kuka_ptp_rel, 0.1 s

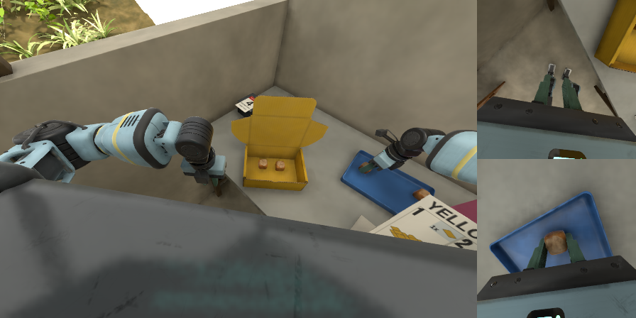R joints 95 52 -109 62 103 -55 -35, 555 -457 22, 12 11 -99, 66 -75 -1, 35. L joints 81 40 -80 127 71 -96 88, 342 139 123, 0 0 -100, 6 -100 0, 24. Torso joints 480. Base. Camera 132 12 589, 55 9 -83, 16 -99 0

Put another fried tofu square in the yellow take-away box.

R: PTP_REL {A1 0.47, A2 0.33, A3 0.05, A4 0.58, A5 -0.24, A6 -0.40, A7 0.33}
R: GRIP(34.5)
